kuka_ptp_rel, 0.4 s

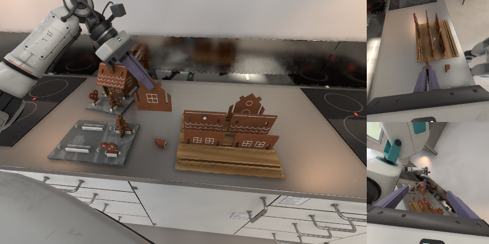R joints 19 50 61 132 -40 88 -21, 234 -238 414, 36 93 -7, 88 -32 35, 128. L joints 64 62 -35 85 -78 97 -48, 509 332 185, 20 -54 -82, -94 -34 0, 7. Torso joints 390. Base. Head 25 44. Camera 144 35 455, 64 31 -70, 43 -90 0

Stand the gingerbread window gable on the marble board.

L: PTP_REL {A1 -4.27, A2 11.75, A3 4.46, A4 -1.54, A5 7.39, A6 3.70, A7 -8.58}
L: GRIP(7.9)
